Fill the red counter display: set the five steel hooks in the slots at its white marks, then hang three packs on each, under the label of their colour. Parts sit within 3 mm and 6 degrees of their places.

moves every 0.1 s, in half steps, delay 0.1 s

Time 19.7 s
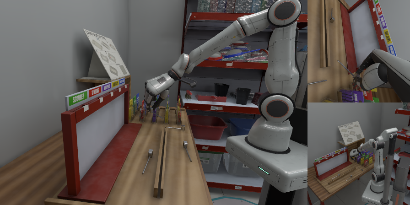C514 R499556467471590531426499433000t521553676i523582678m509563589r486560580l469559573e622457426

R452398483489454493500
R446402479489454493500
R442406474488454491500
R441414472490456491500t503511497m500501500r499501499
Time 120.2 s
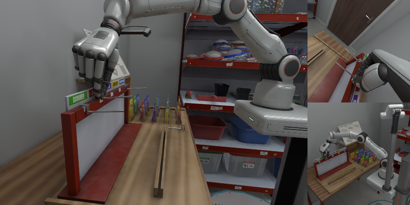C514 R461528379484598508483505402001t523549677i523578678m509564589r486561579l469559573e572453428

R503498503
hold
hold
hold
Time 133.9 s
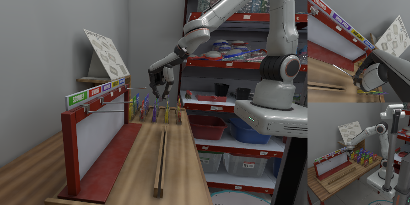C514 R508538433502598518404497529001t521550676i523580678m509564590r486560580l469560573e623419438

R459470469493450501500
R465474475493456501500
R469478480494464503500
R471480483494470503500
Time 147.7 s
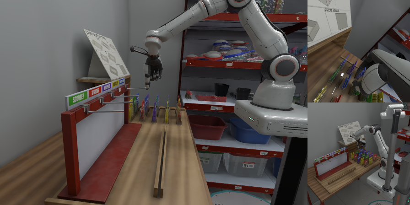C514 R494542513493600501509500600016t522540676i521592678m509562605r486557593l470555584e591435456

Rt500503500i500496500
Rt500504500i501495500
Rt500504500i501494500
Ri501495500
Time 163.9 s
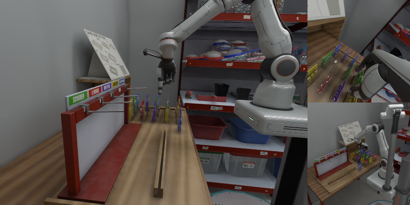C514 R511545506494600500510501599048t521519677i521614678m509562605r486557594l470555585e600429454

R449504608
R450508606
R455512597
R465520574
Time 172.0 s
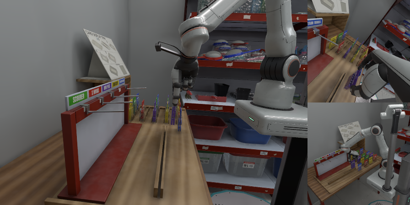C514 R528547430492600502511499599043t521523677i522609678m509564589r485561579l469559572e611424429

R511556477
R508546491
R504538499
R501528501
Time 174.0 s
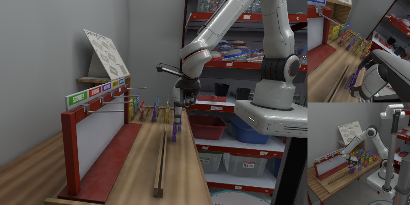C514 R530562427492600501511500599049t521518677i521614678m509563596r486558585l469557577e604428424

R501494501t500501500m500500508l502497505
R501488501m500499507r500498505l501498504
R501474504m500499506
R501458510r500498504
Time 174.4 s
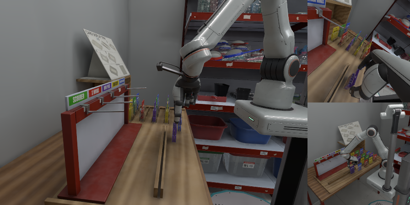C514 R530559427493600501511500599048t521519677i521614678m509562604r486556590l470554582e605427425

R499450525500498500500r500500503l501501502
R494448548r500501502
R490452573r500501502l500501502
R486462593503498500500
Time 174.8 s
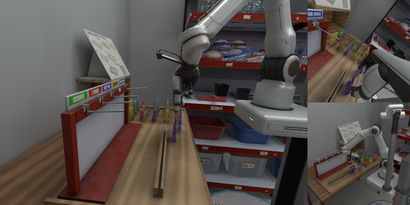C514 R528548437493600500510500600048t521519677i521614678m509562605r486557593l470555584e612423431

R481474605
R477484609
R472490613501498501500
R468496612
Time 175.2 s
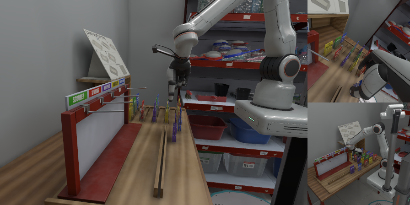C514 R523544460493600500508500600048t521519677i521614678m509562605r486557594l469555584e613422438

R466502609504500502500
R463510608504498502500
R459514604
R456518604
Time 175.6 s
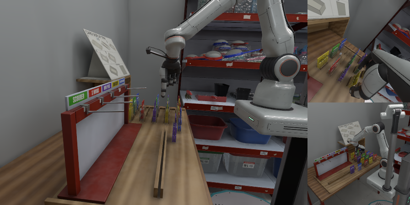C514 R514546484493600501506500600048t521519677i521614678m509562605r486557594l469555584e606425445

R453524601505500503500
R449530599505498503500
R444538593
R443544586503498503500
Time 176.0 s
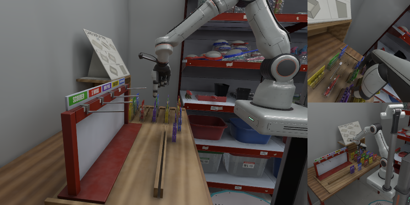C514 R503552506493600502505499600048t521519677i521614678m509562605r486557594l469555584e594432453

R443554578
R444566569504498504500
R452572551
R464574535
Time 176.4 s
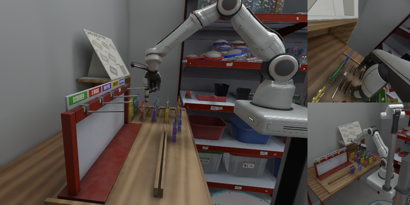C514 R491566521493600502504498600048t521519677i521614678m509562605r486557594l469555584e580445462

R476562518503498503500
R490540507
R497520500
R501508499503500503500
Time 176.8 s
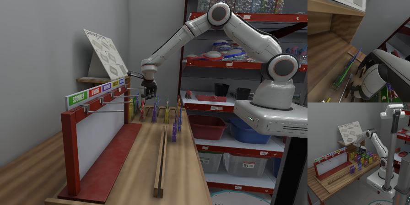C514 R487575524492600503503497600048t521519677i521614678m509562605r486557594l469555584e575452464

R503502497
hold
hold
R496502501t500506500i500494500
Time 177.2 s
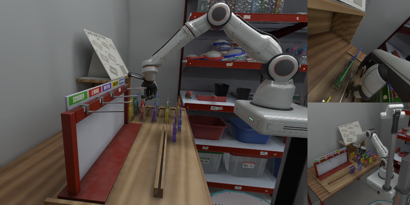C514 R487575524491600504503497600048t521519677i521614678m509562605r486557594l469555584e575452464

R490508504t500511500i500489500
R485512508t500512500i500488500
R483516508t500511500i500487500
R490520504t500510500i500489500
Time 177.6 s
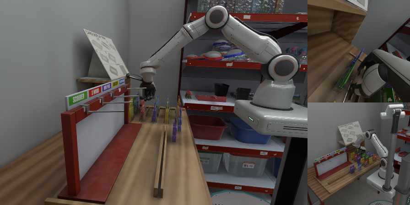C514 R484578525492600503503497600029t521531677i522601678m509562605r486557594l469555584e572456465

R499520501t500509500i500494500
R503516500t500504500i500496500
R501512499t500499500
R501506499500498500500t500503499i500494499m500500499r500500499l501500499
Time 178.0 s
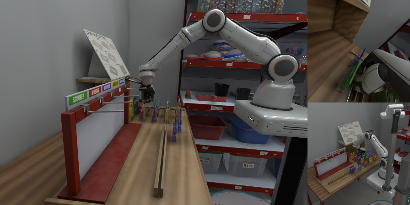C514 R483583526491600504503497600019t521538677i522594679m509562605r486557594l469555584e571458465

Rt500502500i499499500m500500501r500501500l501500500
Rr500500501
Rr500500501
Rt500502500i500496500
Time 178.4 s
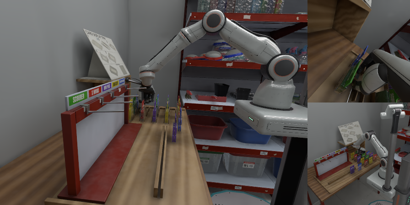C514 R483583526491600503502497600016t521540677i521593679m509562606r486557594l470555584e571458465

Rt500506500i501493500
Ri501493500
Rt500505500i501493500
Rt500505500i501493500
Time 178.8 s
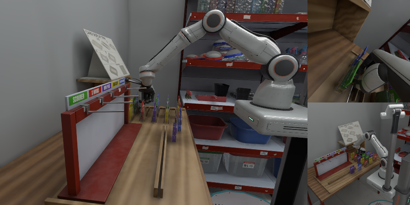C514 R483583526491600503502497600007t521545677i522586679m509562606r486557594l470555584e571458465

Rt500505500i500498500
Rt500504499i500495498m499500499r500500499
Rt501509497i502490496m500499495r500500496l500501497
Rt501512496i502485495l501500496
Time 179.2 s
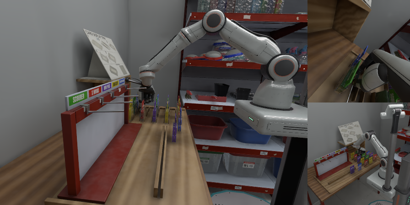C514 R483583526491600503502497600005t521546677i522583678m509562604r486557593l470556584e571458465

Rt501513496i502487496m500500495r500500496l501501496
Rt501514496i502487496m500500495r500500496l501501496
Rt501513496r500500496
Rm500500496r500501496l500501497
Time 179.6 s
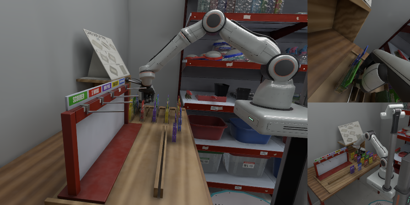C514 R483583526491600503502497600004t521547677i523583678m509562598r486557587l470557578e571458465

Rm500500496r500501496l500501497
hold
Rm500500496r500501496l500501497
R501498501m500500496r499501496l500501497
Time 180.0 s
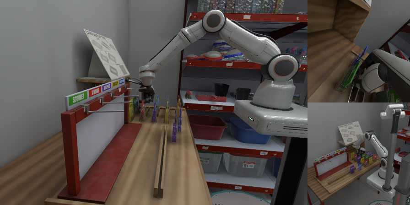C514 R483583526491600503502497600004t521547676i523583678m509562594r486558583l470558575e571458465

hold
Rm500501497r499502498l500501498
hold
hold
R501492499
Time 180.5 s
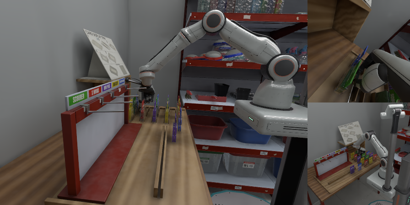C514 R483583526491600503502497600005t521547676i523583678m509563590r485560580l469560572e571458465

R501484499
R503470500
R503454500
R501434499
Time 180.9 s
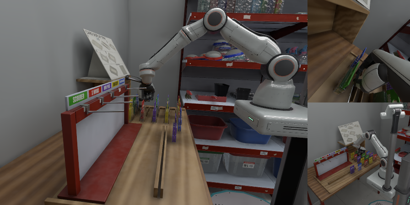C514 R483577526491600504502497600005t521547676i523583678m509563590r485560580l469560572e573455465

R503424497
R503418497
R504420496
R505424485
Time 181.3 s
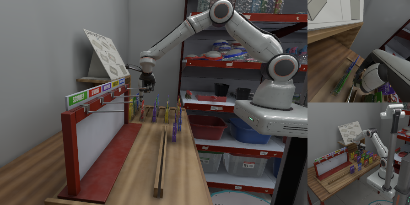C514 R484558525491600504502497600005t521547676i523583678m509563590r485560580l469560572e579447463

R512434471
R518446454
R525460438500502500500
R528476427500504500500
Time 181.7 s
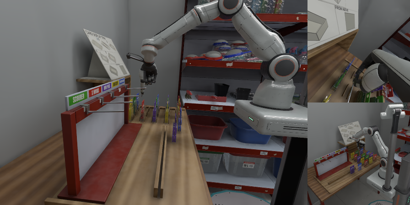C514 R487548516491599504503496600005t521547676i523583678m509563590r485560580l469560572e586439457

R530488420499504499500
R532496418499504499500
R533500417499506499500
R535502416500506497500
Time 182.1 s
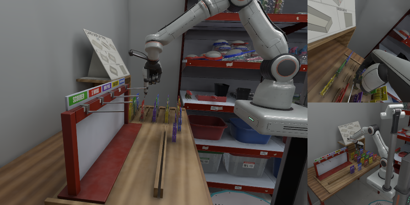C514 R494547498490599504507496600005t521547676i523583678m509563590r485560580l469560572e591433449

R532502415500506497500
R530506420497506497500t503512497m500501499r500501499
R530512422
R525524426499502499500
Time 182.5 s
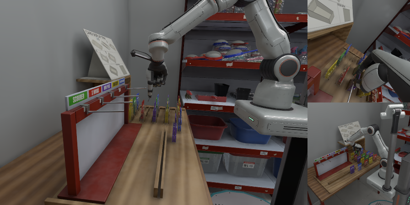C514 R500548480492600505511496599005t522547676i523583678m509564589r486560579l469560572e594431443

R524536428
R519544437
R517548444
R514558458
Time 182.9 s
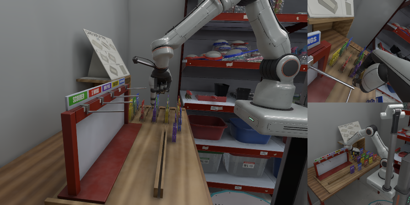C514 R504557465492600505511496599005t523547677i523583678m509565589r486561579l469560572e592433437

R510568469497500500500
R505568482
R505566490t501513497
R504558496
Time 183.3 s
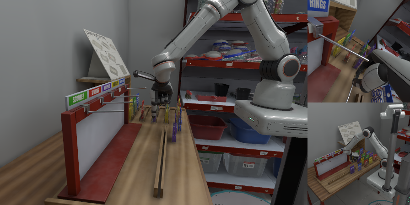C514 R506573460492600505512496599005t523547677i523583678m509565589r486561579l469560572e584439434

R504550499
R503538500
R503528500
R501514501
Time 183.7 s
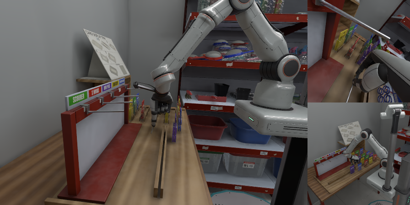C514 R506582460492600504511497599005t523547677i523583678m509565589r486561579l469560572e580444433

R501506501
hold
hold
hold
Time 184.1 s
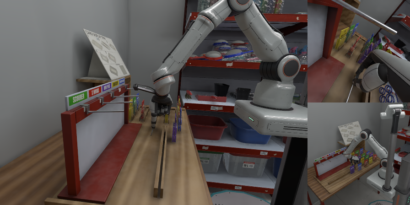C514 R506583460492600504511497599005t523547677i523583678m509565589r486561579l469560572e579444433

hold
hold
R503500503t500513496
hold
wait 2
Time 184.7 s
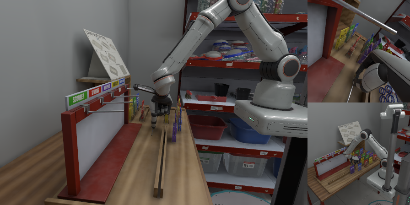C514 R506583460492600504511497599005t522547677i523583678m509565589r486561579l469560572e579444433

Rt501506498i501493498
Rt501500500i500500501
Rt500499500i500501500
Rt500499500i500502500
Rt500498500i500502499
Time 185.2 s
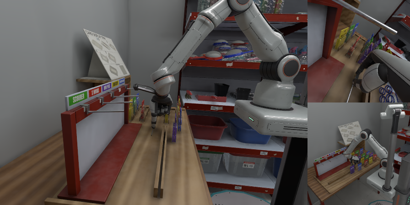C514 R506583460492600504511497599008t522545677i523584679m509564589r486561579l469560572e579444433

Rt500498500i500503500
Rt500492500i499509500m500498506r500500504l501498505
Rt500485500i499513500m500500507r500498505l500498504
Rt500478499i499517499m499498511r500497510l501497508
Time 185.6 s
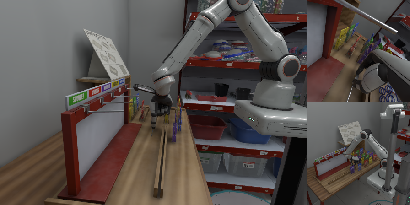C514 R506584460492600504511497599015t522541677i522591679m509563592r486560582l469558574e579444433

Rt499475498i499516499m499500506l500499505
Rt499487499m499501505r500500505l500500505
Rt500499500m500500503r500500503l501500502
Rt500506501m500499505r500500503l501500502
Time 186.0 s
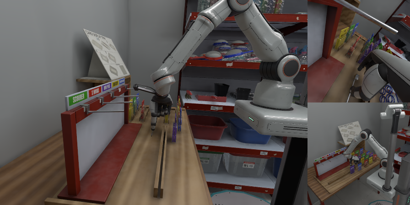C514 R506584460492600504511497599048t521517676i521608678m508563600r486558590l469557581e579444433

Rl501500502
Rm500499503r500499502l500500502
Rt500501500l500499502
Rm500500501
R503496500l501499501
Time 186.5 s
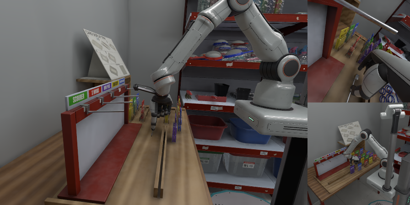C514 R506584460492600504511497599041t521523676i521609678m509562605r486557593l469556584e579444433

R503486500
R501472501
R501454501
R501438501
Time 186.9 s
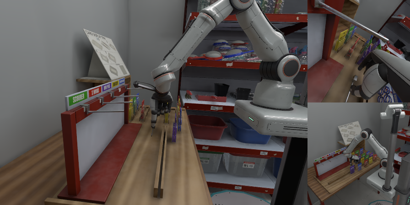C514 R506578460492600504511497599041t521523676i521609678m509562605r486557594l470555585e582441434

R500428500500494497500
R501430501500484494500
R501436504500470492500
R504440507501456486500
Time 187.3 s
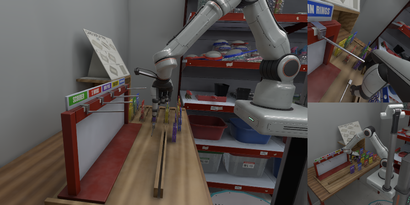C514 R506563460495600504498496600041t521523676i521609678m509562605r486557594l470555585e592433435

R504444507502448485500
R504446507504444486500
R507448507505446485500
R508448506506444486500
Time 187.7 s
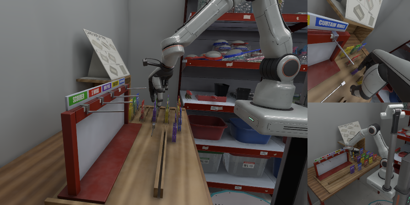C514 R507551462505600507457496590041t521523676i521609678m509562605r486557594l470555585e604426438

R507448505508444488500
R508446506511444488500
R510446505512444489500
R511450503512446492500
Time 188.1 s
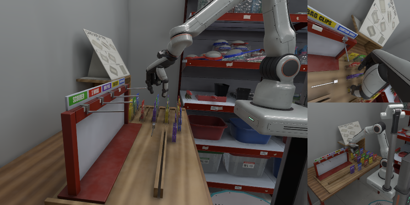C514 R509539463510598519422496563041t521523676i521609678m509562605r486557594l470555585e617421441

R511452503512446492500
R511458503513446494500
R511476501512450495500
R508502500510458496500
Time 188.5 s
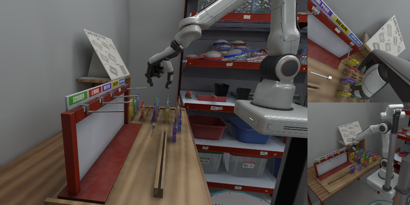C514 R511531464504594532403496525041t521523676i521609678m509562605r486557594l470555585e629418442

R506532500507472499500
R504556502503486500500
R503570500
R503574500499498501500
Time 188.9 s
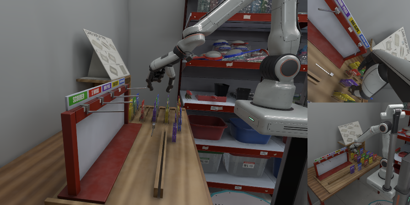C514 R511542465501593537401496511041t521523676i521609678m509562605r486557594l470555585e625419442

R503574500
R503574500
R503576500
R500576500
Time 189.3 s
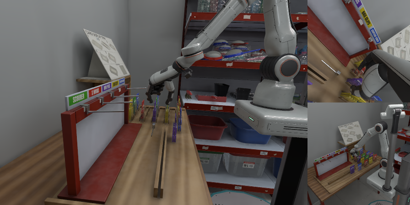C514 R511559465500593536401496511041t521523676i521609678m509562605r486557594l470555585e613422443

R499570499
R495562497
R488546492
R480530486
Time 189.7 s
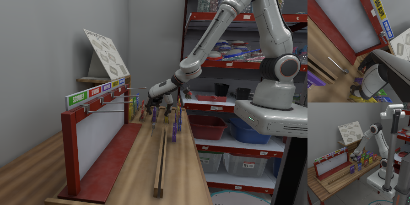C514 R509573464500593536401496511041t521523676i521609678m509562605r486557594l470555585e601427442

R478516487
R484508491
R493504495
R499500499
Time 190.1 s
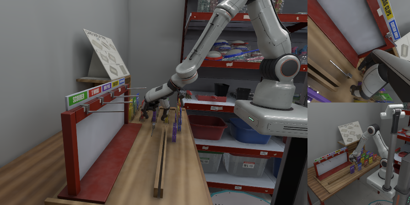C514 R506576462500593536401496511041t521523676i521609678m509562605r486557594l470555585e596430441

hold
hold
hold
R502502496t500506500i500495500
R500508492t500512500i500490500
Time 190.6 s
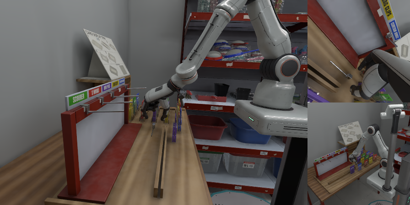C514 R506576461500593536401496511041t521523676i521609678m509562605r486557594l470555585e596430441

R501514489500498500500t500512500i500489500
R501520489t500511500i500489500
R502522493t500501500i500499500
R502520496t500504499i500495499m500500498r500501498l500500498
